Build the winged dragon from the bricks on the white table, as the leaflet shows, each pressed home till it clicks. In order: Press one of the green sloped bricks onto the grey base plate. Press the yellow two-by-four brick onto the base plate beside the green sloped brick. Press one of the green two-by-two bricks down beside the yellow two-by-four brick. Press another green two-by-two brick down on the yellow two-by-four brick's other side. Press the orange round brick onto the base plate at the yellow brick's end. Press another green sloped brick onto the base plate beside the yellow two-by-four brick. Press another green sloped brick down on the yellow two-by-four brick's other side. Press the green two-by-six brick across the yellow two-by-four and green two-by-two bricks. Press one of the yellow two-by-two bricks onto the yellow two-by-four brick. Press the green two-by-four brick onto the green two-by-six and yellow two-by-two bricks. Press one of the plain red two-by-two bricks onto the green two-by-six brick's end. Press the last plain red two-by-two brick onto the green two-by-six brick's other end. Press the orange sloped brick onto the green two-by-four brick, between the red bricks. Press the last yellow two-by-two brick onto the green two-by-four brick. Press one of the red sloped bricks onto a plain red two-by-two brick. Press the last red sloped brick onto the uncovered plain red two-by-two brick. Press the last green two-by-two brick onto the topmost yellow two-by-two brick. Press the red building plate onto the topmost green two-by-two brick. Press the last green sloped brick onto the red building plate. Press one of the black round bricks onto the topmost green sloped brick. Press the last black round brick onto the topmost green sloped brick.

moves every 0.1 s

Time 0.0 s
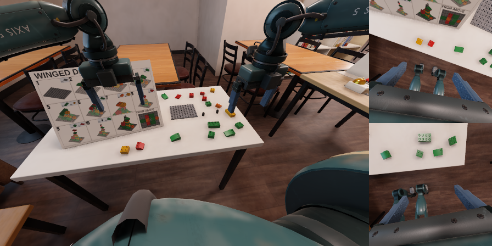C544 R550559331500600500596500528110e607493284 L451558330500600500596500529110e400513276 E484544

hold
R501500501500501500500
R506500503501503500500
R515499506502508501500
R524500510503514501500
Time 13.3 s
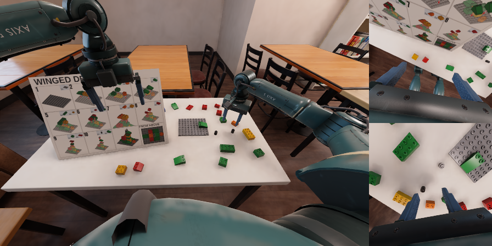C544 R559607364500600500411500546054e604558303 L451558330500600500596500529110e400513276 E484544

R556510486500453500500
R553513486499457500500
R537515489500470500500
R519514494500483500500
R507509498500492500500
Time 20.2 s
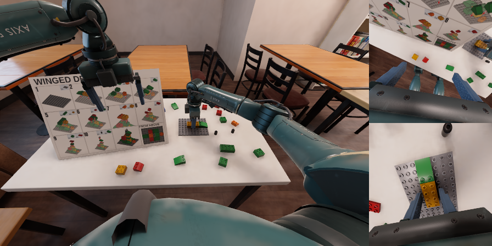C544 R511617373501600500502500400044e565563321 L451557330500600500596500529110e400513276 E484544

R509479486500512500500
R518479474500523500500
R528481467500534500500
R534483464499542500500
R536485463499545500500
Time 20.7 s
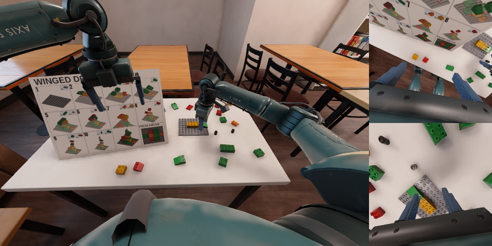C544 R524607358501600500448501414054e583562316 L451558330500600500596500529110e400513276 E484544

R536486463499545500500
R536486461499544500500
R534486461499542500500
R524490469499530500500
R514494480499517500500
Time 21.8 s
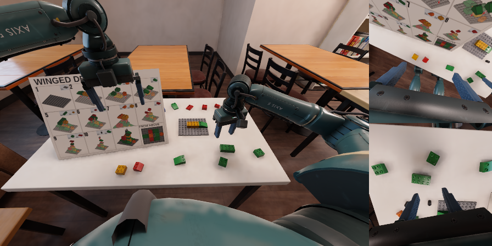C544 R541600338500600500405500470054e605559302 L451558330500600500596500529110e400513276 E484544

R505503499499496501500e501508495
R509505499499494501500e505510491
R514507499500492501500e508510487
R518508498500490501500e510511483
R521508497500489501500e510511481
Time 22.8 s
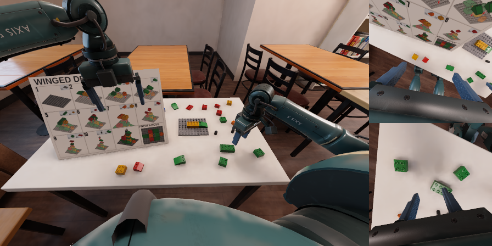C544 R560606336499600499419499442054e613568286 L451558330500600500596500529110e399513276 E484544

R507501499e502501496
hold
R500501500
hold
R500500500
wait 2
R500500499
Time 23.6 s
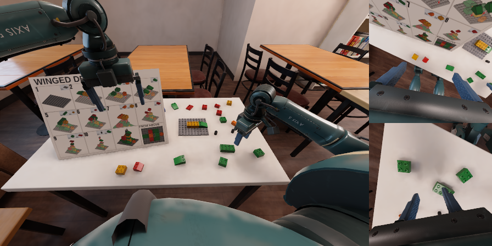C544 R561606335500600499419500441054e614568285 L451558330500600500596500529110e400513276 E484544

hold
hold
R516503496500505500500e516479489
R532506492500511500500e528458478
R538506490500515500500
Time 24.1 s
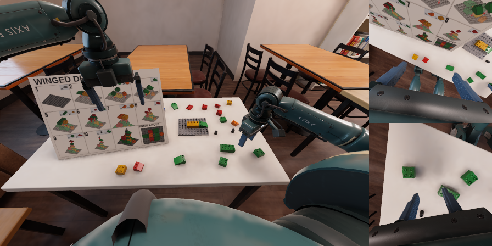C544 R568608333501600499415500447054e620559281 L451557330500600500596500529110e400513276 E484544

R536507490500516501500
R530508492500513500500
R523508494500510500500
R517510496500508500500
R512510497500506500500
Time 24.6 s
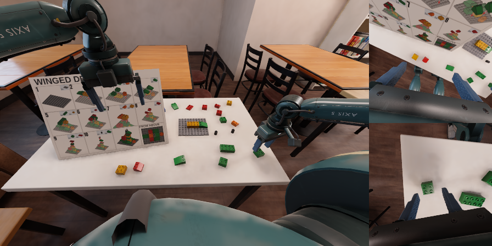C544 R582612330501600499406500467054e625526276 L451558330500600500596500529110e400513276 E484544

R505507498
R502502500500501500500
R500500500
hold
R500502500
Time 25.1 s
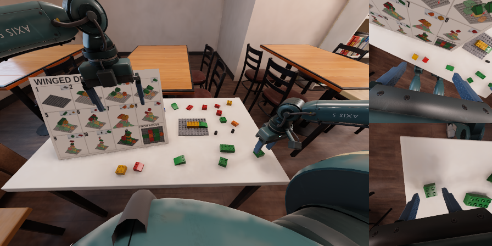C544 R584614329500600499404500471054e625526276 L451558330500600500596500529110e400513276 E484544

R500512501
R500521502
R500519501
R499511500
R500505500
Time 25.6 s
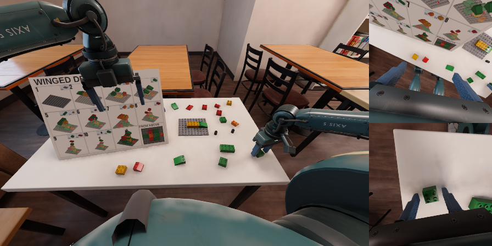C544 R584622329500600499404500471054e626536276 L451558330500600500596500529110e400513276 E484544

hold
hold
R500500500500500500460
R499500500500500500460
R500500500500500500460
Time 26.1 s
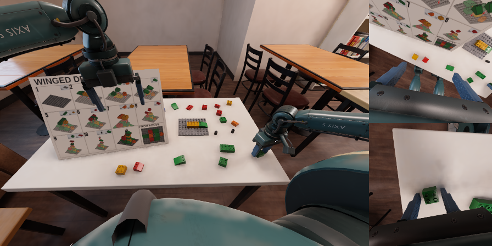C544 R584622330500600499404500471043e626536276 L451558330500600500596500529110e400513276 E484544

R500500500500500500460
R500500500500500500466
hold
hold
hold
R500490500
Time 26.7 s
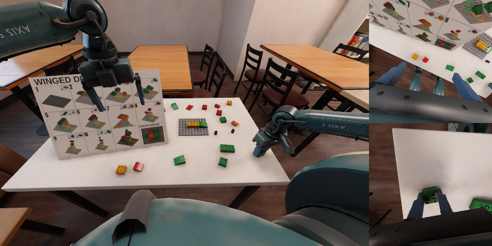C544 R584622330500600499404500471030e626536276 L451558330500600500596500529110e400513276 E484544

R498480500
R489475504500502500500
R479476507500505500500
R474481509500508500500e496571500
R471485509500509500500e486570510
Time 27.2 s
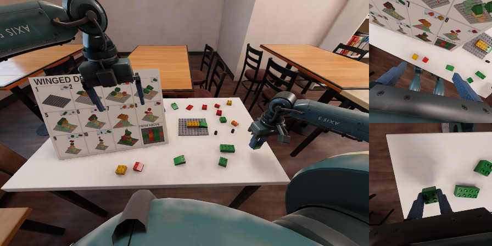C544 R575610333500600500402500479030e625547276 L451557330500600500596500529110e399513276 E484544

R468487510500509500500
R470488511500507500500
R475489510500506500500e479522523
R485493506e488509514
Re496501505
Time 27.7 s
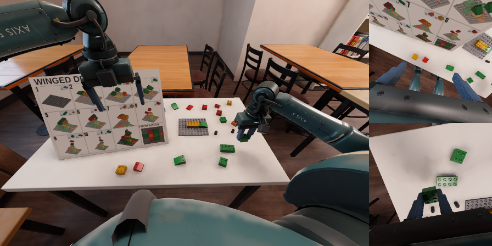C544 R562605337500600499401500489030e615565286 L451558330500600500596500529110e400513276 E484544

hold
hold
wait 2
R501500502500501500500
R502500504500503500500
R502500504500503500500
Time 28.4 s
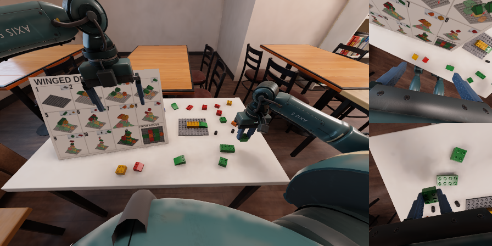C544 R563605338500600499400500491030e615565286 L451558330500600500596500529110e400513276 E484544

hold
R500500501
hold
hold
R488501511500501500500e490503514
R474501524e477505530
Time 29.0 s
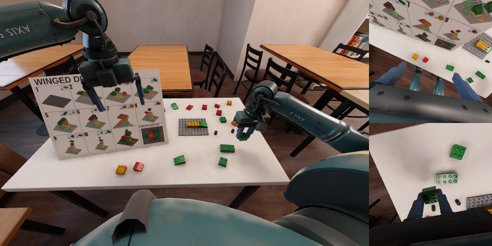C543 R561605340500600499400500493030e613566289 L451557330500600500596500529110e399513276 E484544

R462501534500501500500e467503540
R456502539500501500500e461499543
R454502542501502500500e455499541
R454502543501502500500e450501536
R454503542
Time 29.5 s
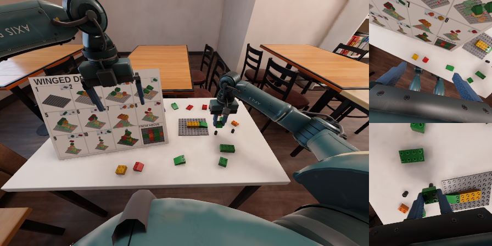C544 R538606361501600498400500496030e591566310 L451557330500600500596500529110e400513276 E484544

R454505542501501500500
R454510541501502500500
R458514537
R471515525501501500500
R486514513
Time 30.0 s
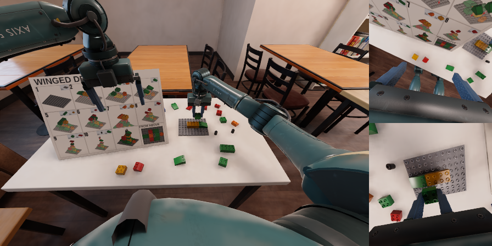C544 R516611380501600498400501498030e562563321 L451558330500600500596500529110e400513276 E484544

R496510505
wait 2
R500500500
hold
R499501500
R498503500
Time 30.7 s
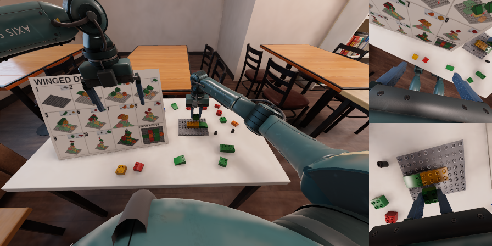C544 R515613381501600499400501498030e559564322 L451558330500600500596500529110e400513276 E484544

R498507499
R500510499
R500511499
R500510499
R500508499
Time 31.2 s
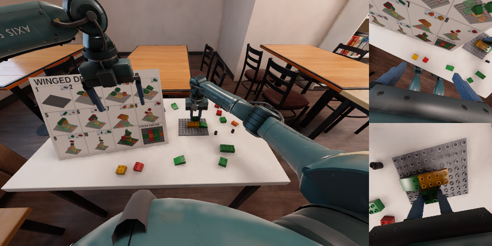C544 R515618381501600499400501498030e559565321 L451558330500600500596500529110e400513276 E484544

R500505499
R500504500
R500504500
R500507500
R500511500
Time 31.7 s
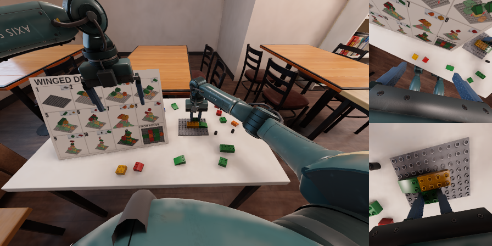C543 R515620381501600499400501498030e559566321 L451558330500600500596500529110e399513276 E484544

R500511500
hold
R500509500500500500500
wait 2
R500505500
R500501500500500500510
R500500500500500500503
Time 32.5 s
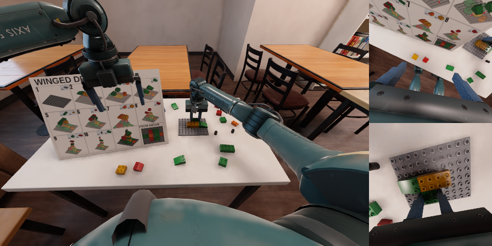C543 R515620381501600499400501498031e559566321 L451558330500600500596500529110e399513276 E484544

R500499500500500500504
R500498500
R500496500
R500488500
R501479498500501500514
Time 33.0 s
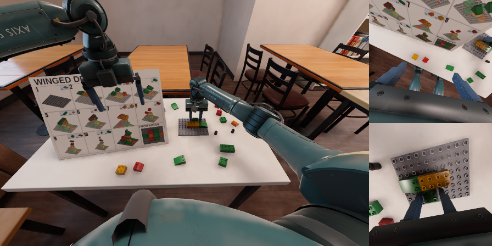C544 R515619381501600499400501498040e559566321 L451558330500600500596500529110e400513276 E484544

R506471485500503500500
R513468470500506500500
R519476455500510500500
R523487444500512500500e554502483
R525497438499512500500e556497479
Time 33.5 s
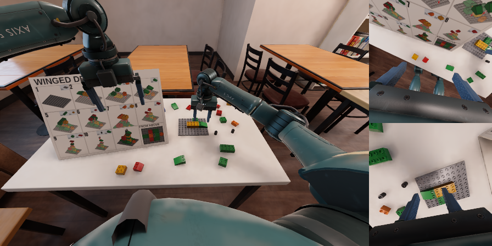C544 R521605366501600500400501509054e579566316 L451558330500600500596500529110e400513276 E484544

R526503437498512500500e550499475
R525506437498512500500
R525507438499513500500
R525511439499512500500
R523515443499510500500
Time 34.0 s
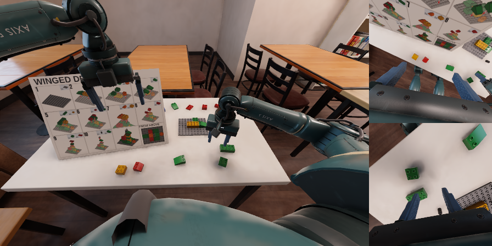C544 R534607333501600501405500532054e604565300 L451557330500600500596500529110e400513276 E484544

R516517459498507500500
R508516478498504500500
R503510491499502500500
hold
hold
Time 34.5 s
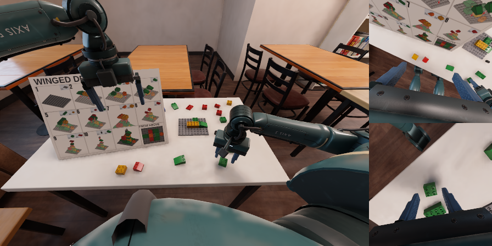C544 R540614318501600500408501540054e611563293 L451557330500600500596500529110e400513276 E484544

hold
hold
hold
R500513501
R500523501
R500520500
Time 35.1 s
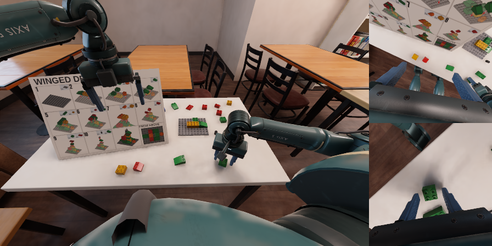C544 R540620318501600500408501540054e611565293 L451557330500600500596500529110e400513276 E484544

R500511500
R500505500
hold
hold
R500500500500500500460
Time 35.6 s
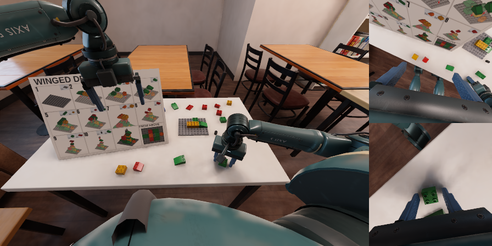C544 R540622318501600500408501540054e610566292 L451557330500600500596500529110e400513276 E484544

R500500500500500500460
R500500500500500500460
R500500500500500500460
R500500500500500500467
hold
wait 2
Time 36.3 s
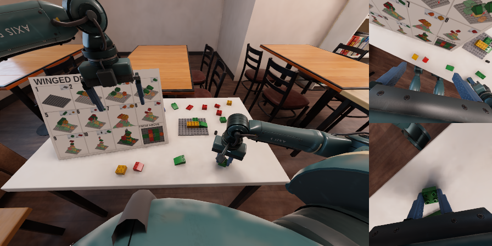C544 R540622318501600500408501540030e610566292 L451557330500600500596500529110e400513276 E484544

R500490500
R499479502500499500500
R494469512500496500500
R487467525500493500500
R478475541500489500500
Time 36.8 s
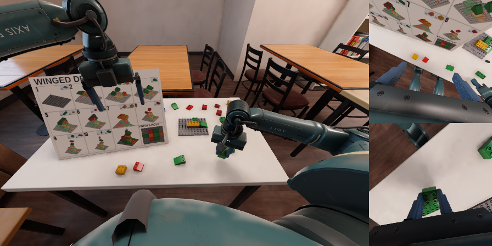C544 R539612322501600500407500536030e607565297 L451557330500600500596500529110e400513276 E484544

R471487552500486500500
R468496558500484500500
R468502559501484500500
R469507558501485500500
R471511554502487500500
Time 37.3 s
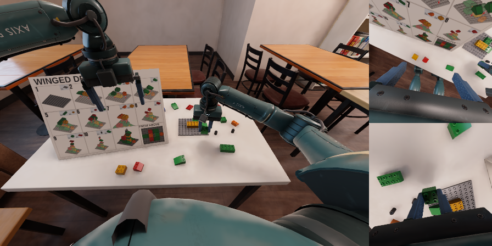C544 R523607351501600498401501510030e583567314 L451557330500600500596500529110e400513276 E484544

R480513539502491500500
R489514521501494500500
R496510508
hold
hold
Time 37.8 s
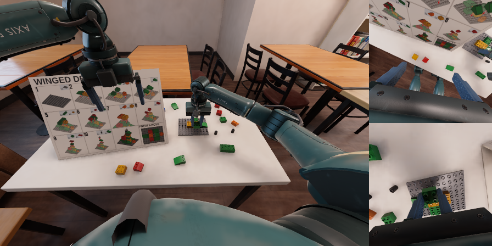C544 R515613365501600499400501498030e573566318 L451557330500600500596500529110e400513276 E484544

R501501500
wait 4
R500501501
hold
R500500500
hold
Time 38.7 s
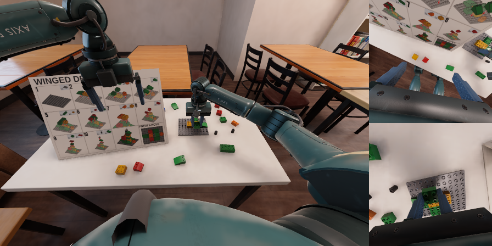C544 R515613365501600499400501498030e573567318 L451557330500600500596500529110e400513276 E484544

R500503500
R500509500
R499513501
R500512502
R500509502501500500500
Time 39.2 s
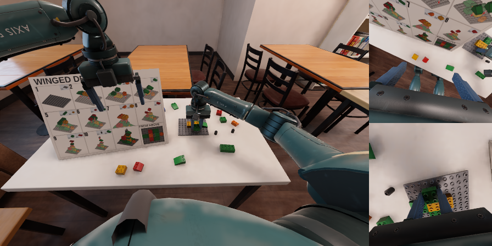C544 R515618365501600499400501498030e572568317 L451557330500600500596500529110e400513276 E484544

R500506501
R499504500
R500503499
R500505499
R500510499
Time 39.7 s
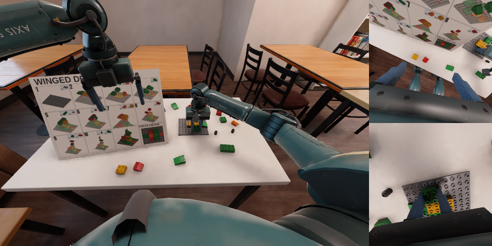C543 R515620366501600500400501498030e572569317 L451557330500600500596500529110e400513276 E484544

R500512500
hold
hold
hold
R500505500
R500501500500500500510
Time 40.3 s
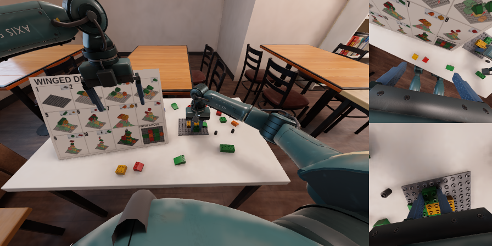C543 R515620366501600500400501498031e572569317 L451557330500600500596500529110e400513276 E484544

R500500500501500500503
R500500500501500500505
R500499500
R500497501
R500489500
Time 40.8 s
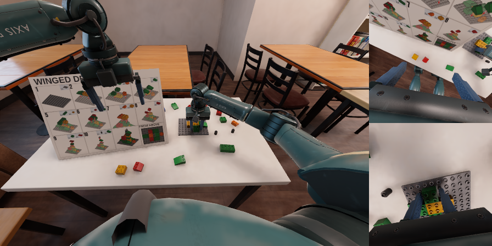C544 R515619366501600501400501498040e572569317 L451557330500600500596500529110e400513276 E484544

R501481501500497500514
R503469505501484500500
R506460511503469500500
R508458514504459499500
R507461514504456499500
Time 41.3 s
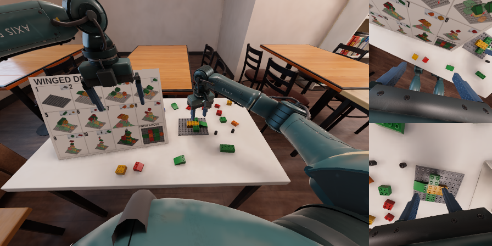C544 R517603369500600505409502459054e575560320 L451557330500600500596500529110e400513276 E484544

R507465514504455498500
R507467514504455497500
R507467514505455496500
R508468514505456496500
R508468513505456495500
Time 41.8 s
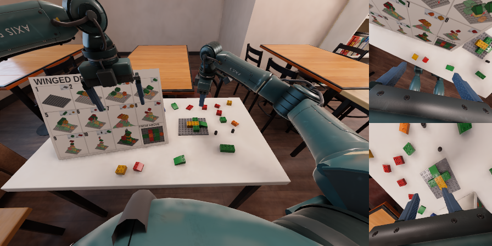C544 R522583378498599512478512403054e576549322 L451557330500600500596500529110e400513276 E484544

R507468513505455495500
R506468513505455494500
R507468514505455493500
R507467514506456493500
R507466514506456492500
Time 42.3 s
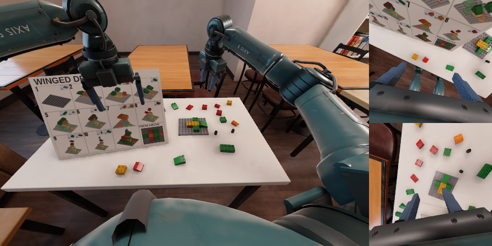C544 R525565385496598520559518421054e576538323 L451557330500600500596500529110e400513276 E484544

R508464515506457491500
R508464516506459491500
R507469513505467493500
R505476510503476495500
R502487505502488497500
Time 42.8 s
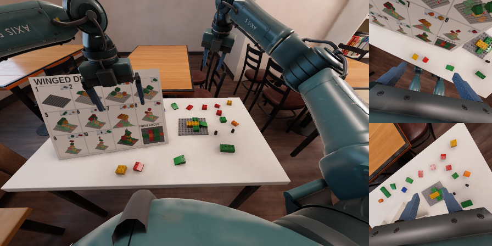C544 R529548392495597524595513470054e573527323 L451557330500600500596500529110e400513276 E484544

R501496502501496498500
hold
hold
hold
B500498507
B502494521
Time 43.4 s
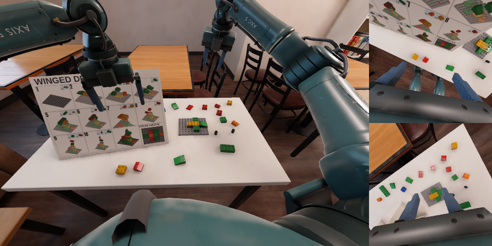C544 R529548392495597525595512472054e573527323 L451557330500600500596500529110e400513276 E484544

B504489536
B505484548
B506481558
B508478566
B509477572
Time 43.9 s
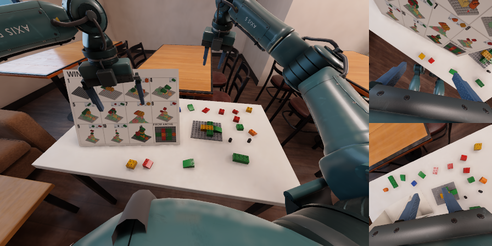C543 R529548392495597525595512472054e573527324 L451557330500600500596500529110e399513276 E484544

B509477573
B508478571
B507479566
B507481558
B506485548
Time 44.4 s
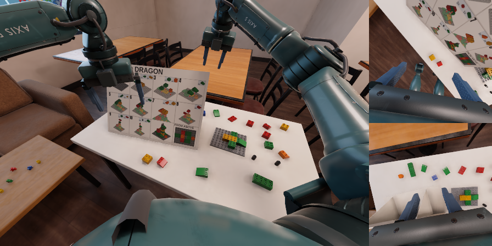C544 R529548392496597525595512472054e572527323 L451557330500600500596500529110e399513276 E484544

B504489536
B502493521
hold
hold
hold
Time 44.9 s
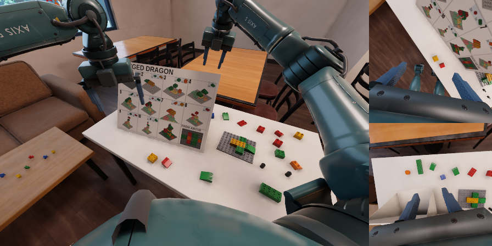C544 R529548392495597525595512472054e573527323 L451557330500600500596500529110e399513276 E484544

hold
hold
R503492499500490497500
R506483497501480495500
R509477496502471493500
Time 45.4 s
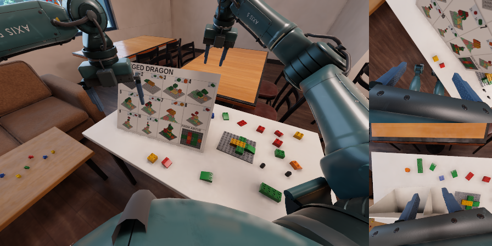C544 R530546391496597525598509481054e573525323 L451557330500600500596500529110e400513276 E484544

R511476496502468492500
R508484497501477494500
R504494498500489497500
hold
hold
